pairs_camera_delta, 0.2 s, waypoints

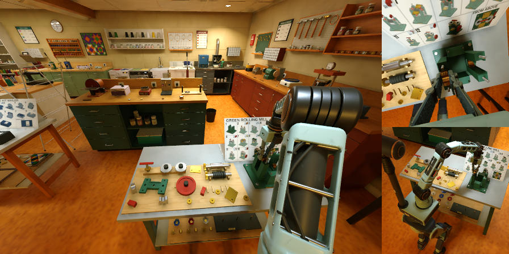R 398 160 701, 0 84 54, 100 -4 6, 19. Base. Camera 679, 0 -84 -54

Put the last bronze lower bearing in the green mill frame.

position x=+0 y=+17 z=+10 grip=-9 | base forward=+0 left=+0 turn_left=+0.0
